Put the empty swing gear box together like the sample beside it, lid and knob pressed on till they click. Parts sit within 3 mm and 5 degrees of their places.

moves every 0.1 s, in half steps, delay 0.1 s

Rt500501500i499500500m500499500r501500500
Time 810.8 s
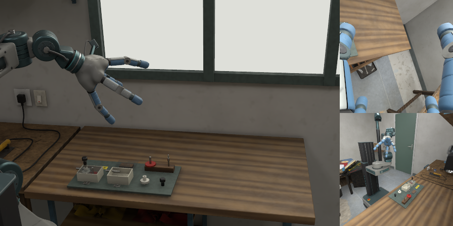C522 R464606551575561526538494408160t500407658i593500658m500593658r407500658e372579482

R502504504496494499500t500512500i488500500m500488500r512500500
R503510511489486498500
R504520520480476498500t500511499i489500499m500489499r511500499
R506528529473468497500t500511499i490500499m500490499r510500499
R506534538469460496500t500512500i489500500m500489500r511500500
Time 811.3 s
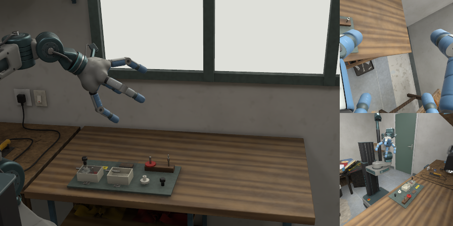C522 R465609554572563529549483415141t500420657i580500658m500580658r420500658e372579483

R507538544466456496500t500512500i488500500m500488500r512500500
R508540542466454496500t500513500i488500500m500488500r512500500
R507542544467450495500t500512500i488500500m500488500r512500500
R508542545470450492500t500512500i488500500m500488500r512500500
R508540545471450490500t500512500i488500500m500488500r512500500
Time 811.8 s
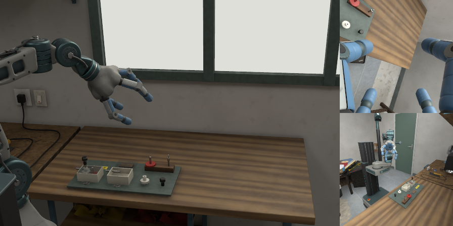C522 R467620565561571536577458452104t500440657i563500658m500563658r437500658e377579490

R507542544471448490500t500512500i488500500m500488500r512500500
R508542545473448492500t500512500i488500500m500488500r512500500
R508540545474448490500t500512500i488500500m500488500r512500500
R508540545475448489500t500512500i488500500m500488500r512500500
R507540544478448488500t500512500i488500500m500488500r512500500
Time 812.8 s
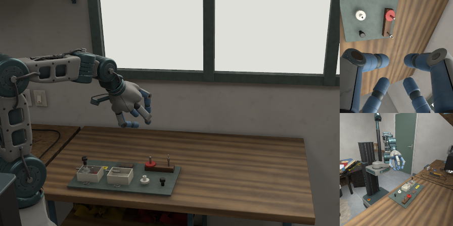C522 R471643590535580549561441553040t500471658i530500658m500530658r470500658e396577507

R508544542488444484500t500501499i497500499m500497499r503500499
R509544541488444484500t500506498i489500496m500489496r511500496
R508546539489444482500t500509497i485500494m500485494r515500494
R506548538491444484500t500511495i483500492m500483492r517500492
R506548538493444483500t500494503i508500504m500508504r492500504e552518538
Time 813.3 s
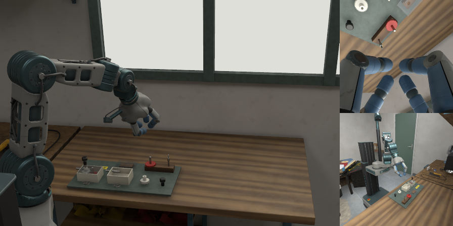C522 R472655601521582554515443581016t500481654i516500653m500516653r484500653e410579517

R508548536493446483500i514500506
R505548537484452485500t500490504m500514506r486500506
R508550536466460491500
R506552538453466493500
R503552535450470496500
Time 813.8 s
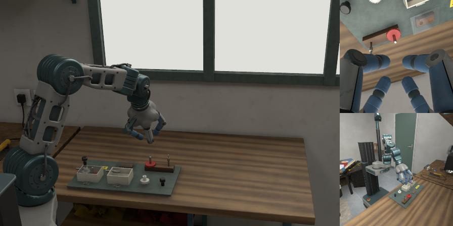C522 R474669611508590542471461588035t500473657i527500657m500527657r473500657e424585529

R503548530453470498500
R506544524456472501500
R504536517463476502500
R501526511473480503500
R500512506483488501500
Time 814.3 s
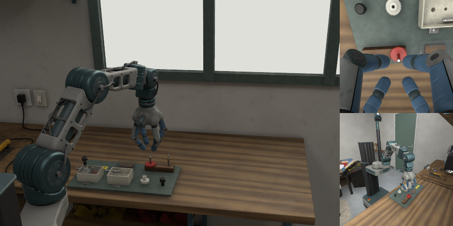C522 R475681616501600505448496586036t500472657i527500657m500527657r473500657e436600551

R500504503
hold
hold
R500502500t500501500m500499500r501500500
R499520504t500505500i496500500m500495500r505500500
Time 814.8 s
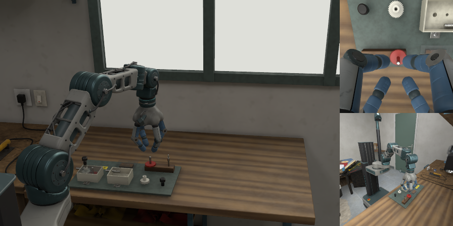C522 R475682617500600500446500584036t500472657i527500657m500527657r473500657e438605555

R498538509
R498550509t500505500i496500500m500495500r505500500
R497548506t500505500i496500500m500495500r505500500
R499536501t500505500i496500500m500495500r505500500
R500522500t500505500i496500500m500495500r505500500
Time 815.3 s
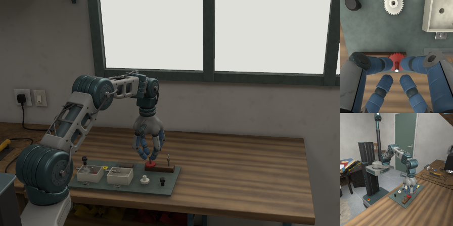C522 R474692618500600500446500584022t500480657i522500657m500521657r479500657e439608558

R500510500t500505500i496500500m500495500r505500500
Rt500505500i496500500m500495500r505500500
Rt500505500i496500500m500495500r505500500
R500500500t500505500i496500500m500495500r505500500
Rt500505500i496500500m500495500r505500500
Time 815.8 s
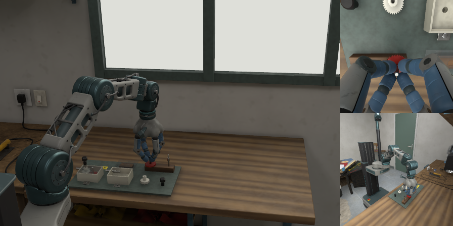C522 R474694618501600500446500584007t500487658i517500657m500514658r486500658e439609558

Rt500501500i496500500m500499500r505500500
Rt500500499i496500500r501500499
Ri495500500m500500499r500500499
Ri497500500
Rt500505498i495500497m500492496r509500496
Rt500509496i490500493m500487493r514500493
Rt500510495i488500492m500485492r516500492
R500498500t500508496m500486493r514500493
R500486500
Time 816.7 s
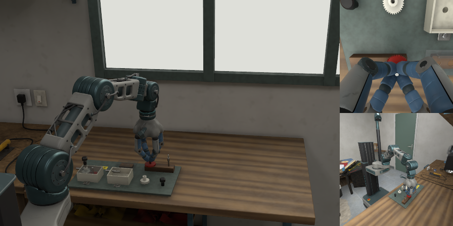C522 R474695618500600500446500584003t500490657i511500657m500512657r489500657e439609558

R499470499
R491456492
R478450480
R454462461
R432482447
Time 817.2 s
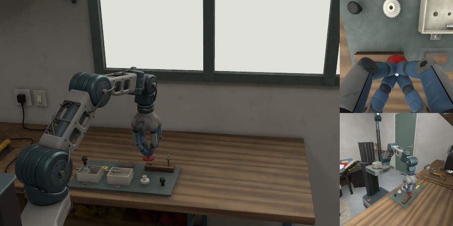C522 R472686616501600500446500584003t500490657i511500657m500512657r490500658e436604555

R423494439e432450455
R426502439499500501500t500509495i487500493m501484491r516500491e435460455
R438514449t500510494i485500492m501483490r518500490
R456526463t500509495i487500493m501484491r516500491
R478530480t500510495i485500492m501483490r517500490
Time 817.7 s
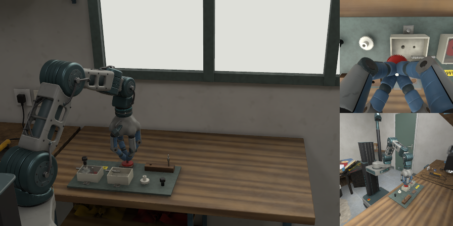C522 R453685602500600501446499584003t500490657i511500657m500512657r490500657e421592544

R491526492t500508496i488500494m501485492r514500492
R497516497m501485492
R499506499m501485492
Rm501485492
R501500501m502485492
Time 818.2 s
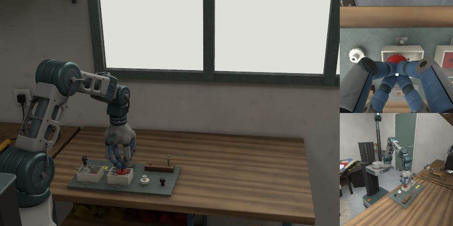C522 R450691599500600500446500584003t500490657i512500657m500512657r490500657e419592543

Rm502485492
R500504500m502485492
R500510500501500499500m502485492r515500492
R501512501m502485492
R500510500503500500500m502485492
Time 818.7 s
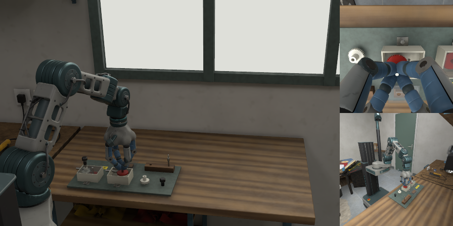C522 R450692599501600501446500584003t500490657i512500657m500512657r490500658e419592544

R500510500m502485492
R500512500t501508496m502485492
R500512500t501508496m502485492
R501512501t501508496m502485492
R500510500t501509496m503485492
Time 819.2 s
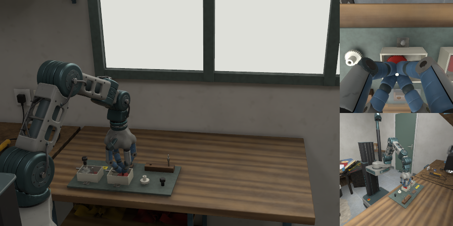C522 R450695599500600502446499584003t500490657i512500657m500512657r490500658e420593544

R500510500t501509496m503485492
R500510500m503485492
R500500500t501509495m503484491
Rt501510494i486501492m503483490r516500490
Rt501510494m503483490
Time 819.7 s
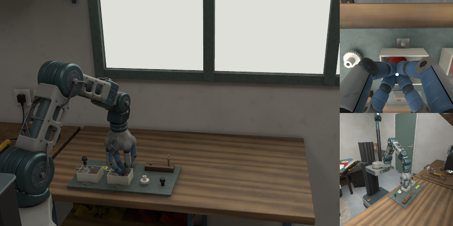C522 R450697599500600502446499584003t500490657i512500657m500512657r490500658e420593545

Rt501509494m503483490
Rt501509495m503483490
Rt501509495m503483490r516501491
Rt501509495i488501493m503485491r514501492
Rt500504498i494500497m501493496r507500496
Rt500499500i501500500m500501500r499500500
Rt500497500i503500500m500503500r497500500
Rt500496500i504500500m500504500r496500500
Rt500488500i512500500m500511500r487500500
Ri509500500m500509500r489500500
hold
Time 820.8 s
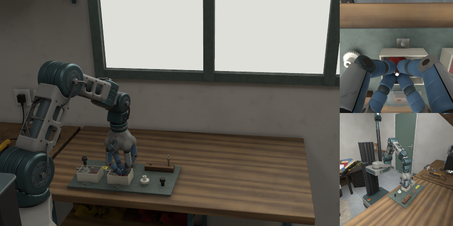C522 R450697599500600502446499584014t500484657i517500657m500517658r484500658e420593545

hold
Rr499500500
hold
R500492500
R501480499
R508466497
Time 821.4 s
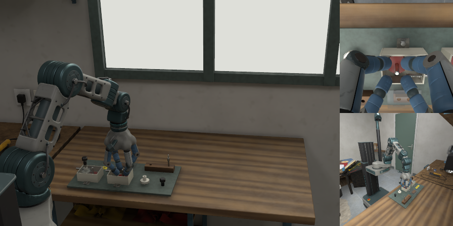C522 R450696599500600502446499584028t500476657i523500657m500523658r477500657e420593545

R518458495
R538474488
R560500481497500500500
R568516478
R564518480
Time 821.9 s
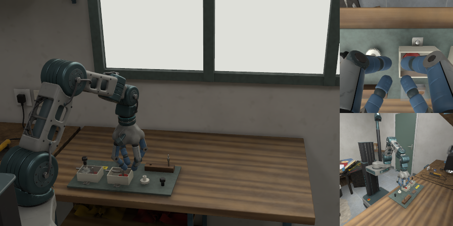C522 R460690596500600501446500584028t500476657i523500657m500523658r477500657e423591542

R549514482
R536512487
R519508493499500501500
R507504498
hold
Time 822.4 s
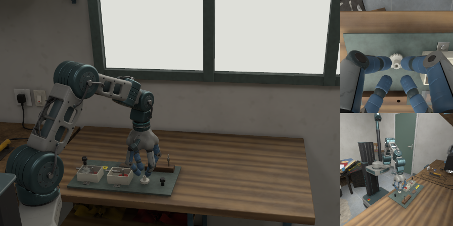C522 R470694592499600500446500584028t500476657i523500657m500523658r477500657e431593543

hold
R500516500t500501500i498500500m500497500r502500500
R500532500t500504500i496500500m500495500r505500500
R500532500i496500500m500495500
R500520500t500504500i495500500m500495500r505500500
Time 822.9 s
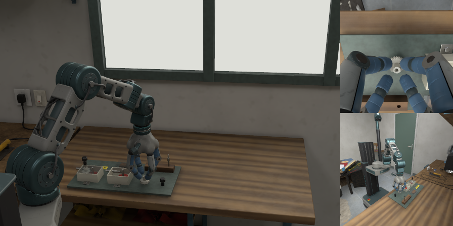C522 R470698593499600500446500584023t500479657i521500657m500520658r479500658e432595544

R500510500t500504500i495500500m500495500r505500500
Rt500504500i495500500m500495500r505500500
Rt500504500i495500500m500495500r505500500
Rt500504500i495500500m500495500r505500500
Rt500504501i500500499m500499500r501500500
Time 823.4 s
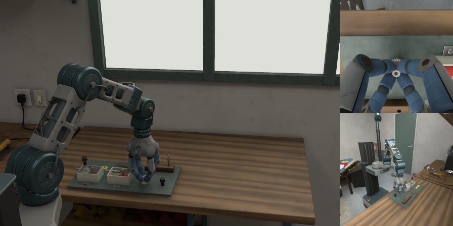C522 R470700593500600500446500584011t500484657i515500658m500514658r485500658e433596545

Rt500501499i496500498m500495498r504500498
Rt500504497i491500495m500490495r509500495
Rt500506495i486500493m500486492r513500492
R500496500t500507496r513500493
R501484499
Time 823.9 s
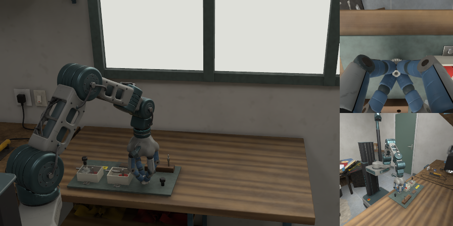C522 R470700593500600500446500584008t500486656i514500657m500513658r487500657e433596545

R501468499t500506497i488500494
R499446499
R490432502r511500494
R458442514
R422462524
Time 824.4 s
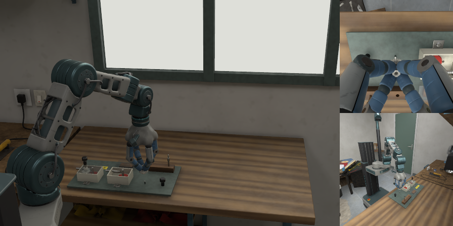C522 R468687593500600500446500584008t500486656i514500657m500513657r487500657e430592541

R401482529
R400496528
R423522522e455508511
R450540517
R475544507
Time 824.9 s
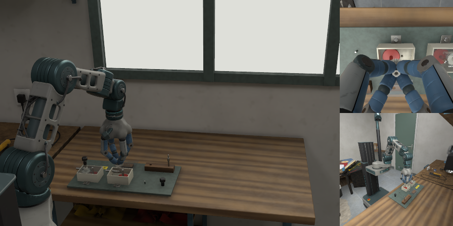C522 R446687600500600500446500584008t500486656i514500657m500513657r487500657e417590542

R493534502
R500518500
hold
hold
hold
R500502500500500497500
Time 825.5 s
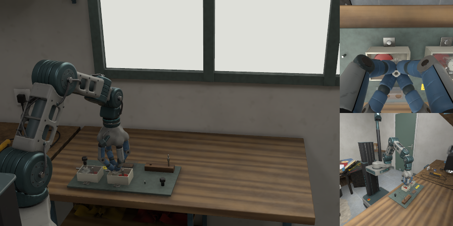C522 R444693601500600500446500584008t500486656i514500657m500513657r487500657e416592545

R500506500498500496500
R499510501
R500512503499500499500
R501512501
R500510500
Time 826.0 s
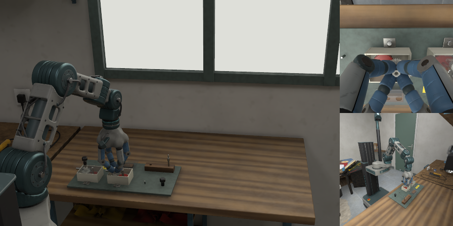C522 R444695601502600499446502584008t500486656i514500657m500513657r487500657e415593546

R500510500
R499512499
R500500500
hold
hold
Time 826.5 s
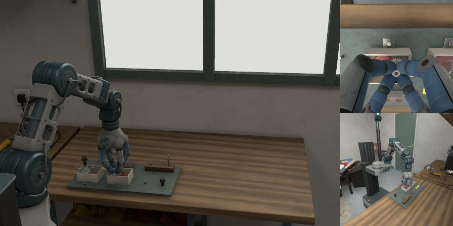C522 R444696601502600499446502584008t500486656i514500657m500513657r487500657e416593546

hold
hold
hold
R499490499i487499493m501488494
R499480499
R500484500
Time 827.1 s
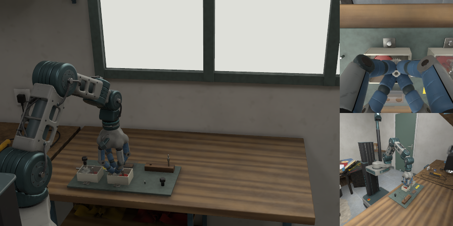C522 R444695601502600499446502584008t500486656i514500657m500513657r487500657e415593546

R501494501
hold
hold
hold
R500504500
R500508500i487499493m501488493
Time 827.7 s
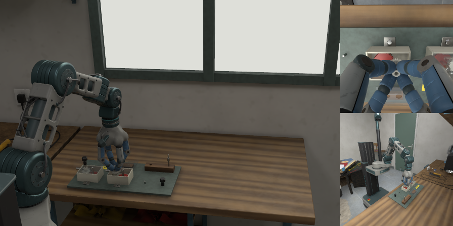C522 R444693601502600499446502584008t500486656i514500657m500513657r487500657e415592545

R500512500i487499493m501488493r511499495
R500512500i487499493m501488493r511499495
R500512500i487499493m501488493
R501512499i487499493m501488493r511499494
R500500500i488499493m501488493r511499494
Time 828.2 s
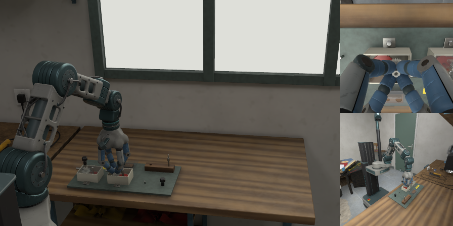C522 R444696601502600499446502584008t500486656i514500657m500513657r487500657e416593546

Ri488499494m501488494r511499495
Ri488499493m501488494r511499494
Ri487499493m501488494r511499494
Ri488499494m501488494r511499494
Ri488499494m501488494r511499494
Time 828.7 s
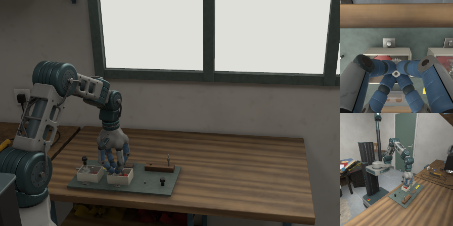C522 R444696601502600499446502584008t500486656i514500657m500513657r487500657e416593546

Ri488499494m501488494r511499495
Ri487499493m501488493r511499494
R499498499i487499493m501488493r511499494
R499500499i487499493m501488493r511499494
R499504499i487499493m501488494r511499494
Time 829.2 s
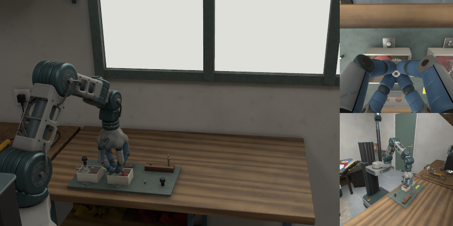C522 R443696601502600499446502584008t500486656i514500657m500513657r487500657e416593546

R500508500i487499493m501488494r511499494
R501510501i487499493m501488494r511499494
R503508500i487499494m501488494r511499495
R500500500i488499494m501488494r511499495
Ri488499494m501488494r511499494
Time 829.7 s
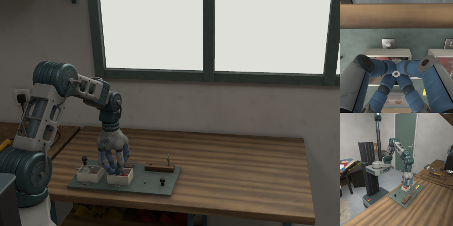C522 R443697601502600499446502584008t500486656i514500657m500513657r487500657e416594547

Ri487499493m501488494r511499494
Ri487499493m501488494r511499494
Ri487499493m501488493r511499494
Ri487499493m501488493r511499494
Rt500505498i489499495m501490495r510499495
Rt500502499i495500498m501496498r504500498
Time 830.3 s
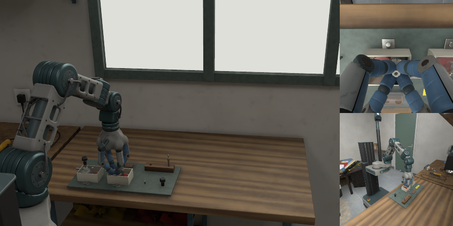C522 R443697601502600499446502584008t500486656i514500657m500513657r487500657e416594547

Rt500499500i501500500m500501500r499500500
Rt500497500i503500500m500503500r497500500
Rt500495500i505500500m500505500r495500500
Rt500494500i506500500m500508500r493500500
R501500499t500497501m500506500
Ri506500501
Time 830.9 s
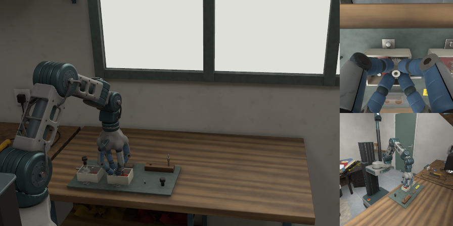C522 R444697601502600499446502584018t500480657i517500657m500517657r482500657e416594547

Ri505500501m500504501
R499488501i505500501m500504501
R499474501t500499500i505500501
R504456501i502500501m500502501
R514444502i499500500m500499500
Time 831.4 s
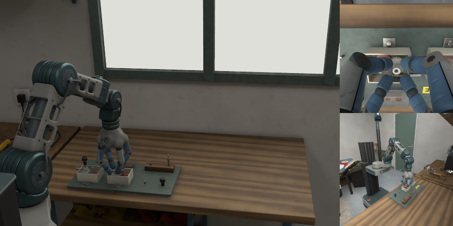C522 R444695601502600499446502584024t500479658i523500657m500522657r478500658e415593546

R545452513501500501500i498500500
R579470526
R601490531
R604498531
R604502531
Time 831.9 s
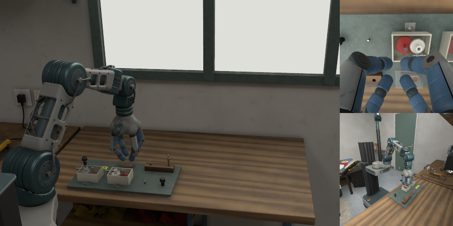C522 R458685605501600499446501584024t500478658i522500658m500522658r478500658e424594547

R606502531501500501500
R598502529
R585502525
R563500519
R548500516
